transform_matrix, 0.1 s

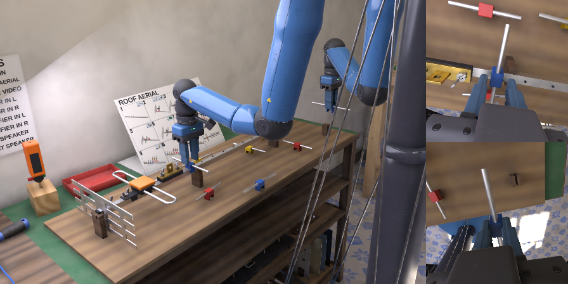R 322 -406 169, 0 0 -100, -4 -100 0, 19. L 470 227 124, 0 0 -100, 0 -100 0, 31. Base. Camera -415 1012 666, 65 -66 -38, -72 -69 -4
right matrix: 0.999 -0.036 -0.002 0.322 -0.036 -0.999 -0.003 -0.406 -0.002 0.003 -1.000 0.169; gripper: 0.019
left matrix: 1.000 -0.002 0.003 0.470 -0.002 -1.000 -0.002 0.227 0.003 0.002 -1.000 0.124; gripper: 0.031
base: 0.000 0.000 0.000

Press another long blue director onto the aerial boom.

right matrix: 0.999 -0.035 0.001 0.334 -0.035 -0.999 0.000 -0.358 0.001 0.000 -1.000 0.167; gripper: 0.000
left matrix: 1.000 -0.011 0.028 0.469 -0.011 -1.000 0.002 0.231 0.028 -0.002 -1.000 0.166; gripper: 0.032
